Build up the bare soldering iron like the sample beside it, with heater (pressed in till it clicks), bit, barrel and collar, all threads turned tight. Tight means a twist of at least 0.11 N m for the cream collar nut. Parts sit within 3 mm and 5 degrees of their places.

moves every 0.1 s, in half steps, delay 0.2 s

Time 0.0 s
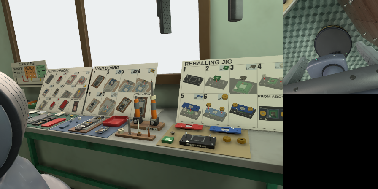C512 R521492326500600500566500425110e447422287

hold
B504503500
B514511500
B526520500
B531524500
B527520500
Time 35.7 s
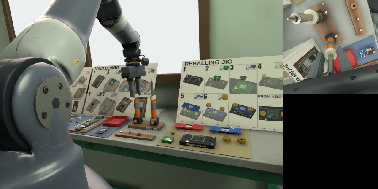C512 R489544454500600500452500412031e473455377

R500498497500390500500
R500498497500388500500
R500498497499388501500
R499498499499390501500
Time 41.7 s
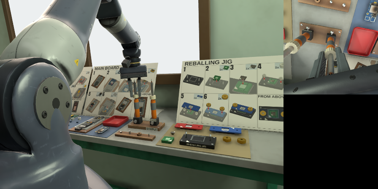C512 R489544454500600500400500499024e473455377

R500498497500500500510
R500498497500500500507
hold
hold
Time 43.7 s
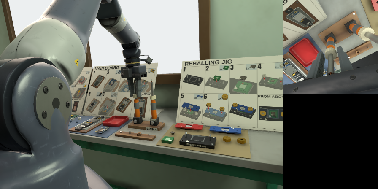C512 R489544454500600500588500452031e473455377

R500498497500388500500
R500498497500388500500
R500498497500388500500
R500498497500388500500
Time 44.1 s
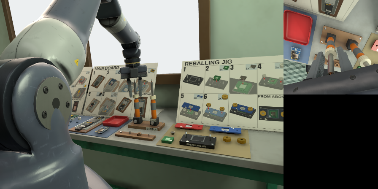C512 R489544454500600500594500533031e473454377

R500498497500388500500
R500498497500388500500
R500498497500388500500
R500498500500388500500
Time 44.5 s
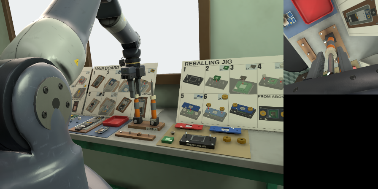C512 R489544454500600500548500588031e473454377

R500498500500388500500
R500498497500390500500
R499498496500388500500
R500498497500388500500
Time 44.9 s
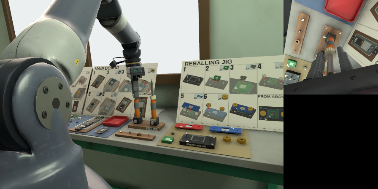C512 R489544454500600500458500591031e473455377

R500498497500398500500
R500498497500434500500
hold
hold
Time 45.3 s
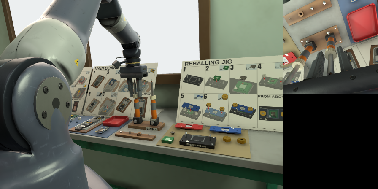C512 R489544454500600500409500542031e473455377

R500498497500500500469
hold
hold
hold
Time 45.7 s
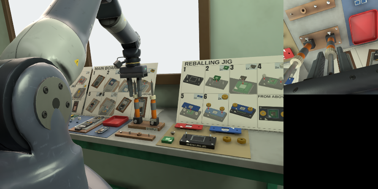C512 R489544454500600500409500541024e473455377

R500498497500508500500
R500498497500546500500
R500498497500588500500
R500498497501608499500
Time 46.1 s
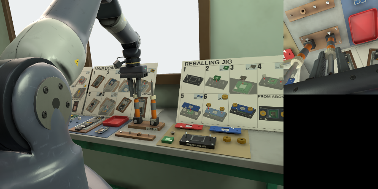C512 R489544454500600500412500547024e473455377

R501498499501612499500
R500498497500612500500
R500498497500610500500
R500498497500610500500
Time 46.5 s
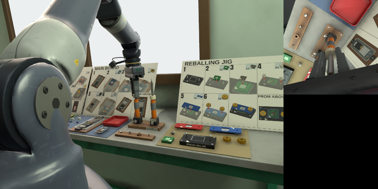C512 R489544454500600500482500598024e473455377

R500498497500612500500
R500498497500612500500
R500498497501612499500
R500498497501612499500
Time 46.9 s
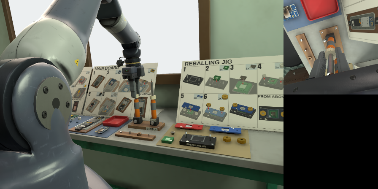C512 R489544454500600500560500580024e473455377

R500498497500612500500
R500498497500610500500
R500498497500612500500
R500498497500614500500
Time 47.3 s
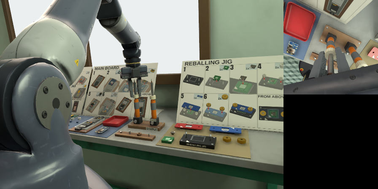C512 R489544454500600500600501509024e473455377

R500498497499612499500
R500498497499610499500
R500498497501610499500
R500498497501612499500
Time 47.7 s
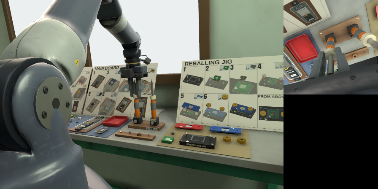C512 R489544454499600500573500432024e473455377

R500498497499612499500
R500498497500610500500
R500498497500612500500
R500498497500612500500
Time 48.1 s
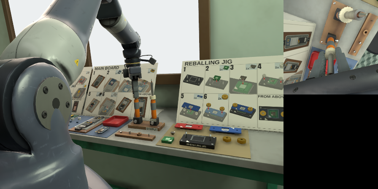C512 R489544454500600500499500400024e473455377

R500498497500612500500
R500498497500612500500
R500498497500612500500
R500498497500612500500
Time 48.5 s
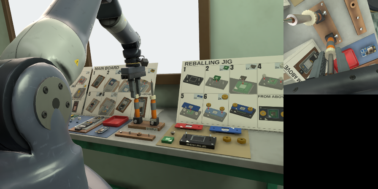C512 R489544454500600500425500434024e473455377

R500498497500604500500
R500498497500564500500
R500498497500524500500
hold
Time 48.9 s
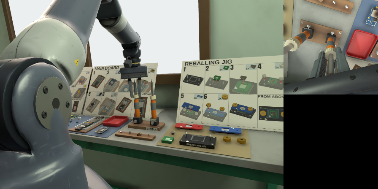C512 R489544454500600500400500497024e473455377

hold
R500498497500500500510
R500498497500500500508
hold
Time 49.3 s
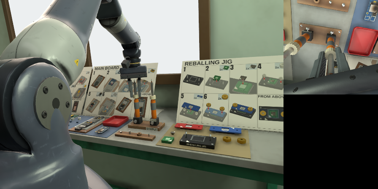C512 R489544454500600500400500499025e473455377

hold
R499498499500492500500
R499498499500454500500
R500498497500412500500
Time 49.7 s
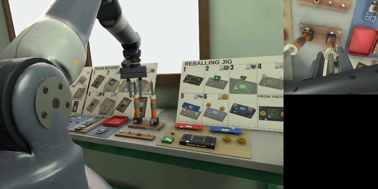C512 R489544454500600500400500497032e473455377

R500498497500392500500
R500498497500390500500
R500498497500388500500
R500498497500388500500
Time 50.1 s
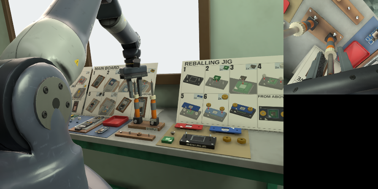C512 R489544454500600500427500431032e473455377

R501498499500388500500
R501498499500388500500
R500498497500388500500
R500498497499388501500
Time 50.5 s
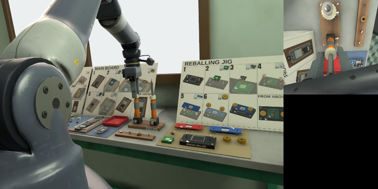C512 R489544454500600500503500400032e473455377

R500498497499388501500
R500498497500388500500
R500498497500388500500
R499498499500388500500
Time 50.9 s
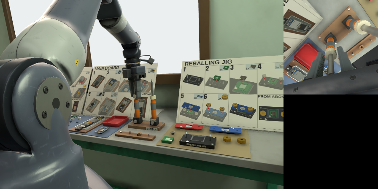C512 R489544454500600500569500428032e473455377

R500498497500390500500
R500498497500388500500
R500498497500388500500
R500498497499390501500
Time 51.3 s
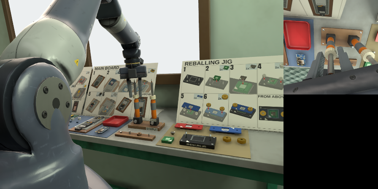C512 R489544454500600500599500513032e473455377

R500498497500388500500
R500498497500388500500
R500498497500388500500
R499498499500390500500
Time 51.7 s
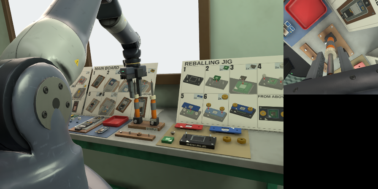C512 R489544454500600500565500576032e473455377

R500498497500388500500
R500498497500388500500
R500498497500388500500
R500498497500388500500
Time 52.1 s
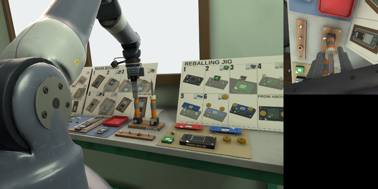C512 R489544454500600500477500597032e473455377

R500498497500388500500
R501498499500396500500
R500498500500434500500
R500498497
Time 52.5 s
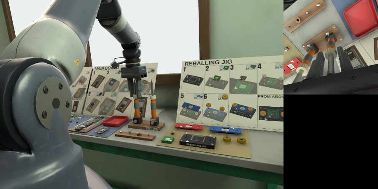C512 R489544454500600500418500558032e473455377

hold
R500498497500500500469
hold
hold
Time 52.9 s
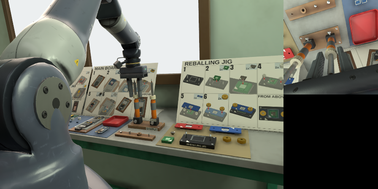C512 R489544454500600500409500541028e473455377

hold
R500498497501508501500
R500498497500548500500
R500498497500588500500
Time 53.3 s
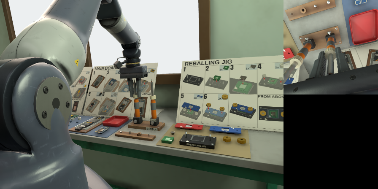C512 R489544454500600500409500543023e473455377

R500498497500608500500
R500498497500610500500
R500498497501612499500
R500498497500612500500
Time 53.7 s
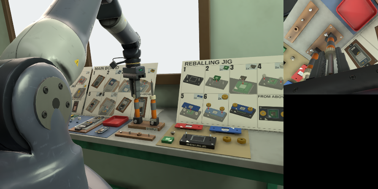C512 R489544454500600500461500592023e473455377

R500498497500612500500
R500498497500612500500
R500498497500612500500
R500498497500612500500
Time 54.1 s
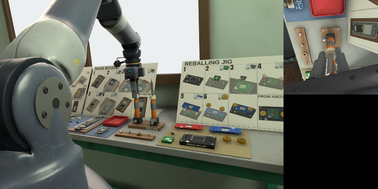C512 R489544454500600500542500591023e473455377

R500498497500612500500
R500498497500612500500
R500498497500612500500
R500498497500610500500
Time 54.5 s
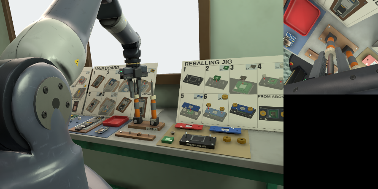C512 R489545454500600500596500529023e473455377

R500498497499612499500
R500498497499612499500
R500498497501612499500
R500498497501612499500
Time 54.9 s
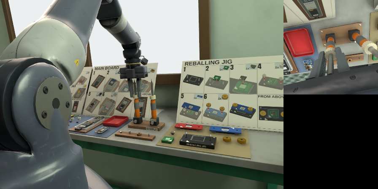C512 R489545454499600500586500449023e473455377

R500498497500610500500
R500498497500610500500
R500498497500614500500
R500498497500612500500
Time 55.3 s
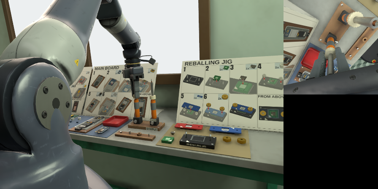C512 R489545454500600500520500402023e473455377

R500498497500610500500
R500498497500610500500
R500498497500614500500
R500498497500612500500
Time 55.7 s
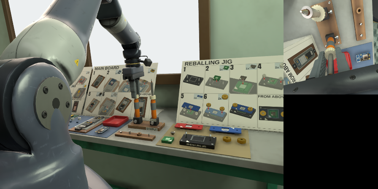C512 R489545454500600500441500420023e473455377

R500498497499612499500
R500498497500604500500
R500498497500566500500
R500498497500524500500
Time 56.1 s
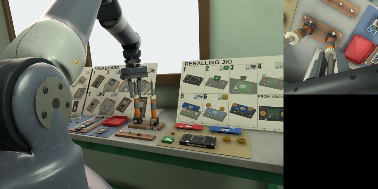C512 R489545454500600500401500488023e473455377

hold
hold
R500498497500500500510
R500498497500500500508
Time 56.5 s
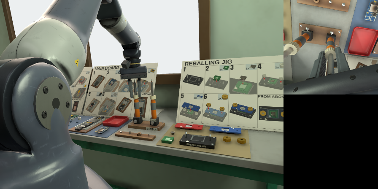C512 R489545454500600500400500499023e473455377

hold
hold
R500498497500492500500
R500498497500454500500
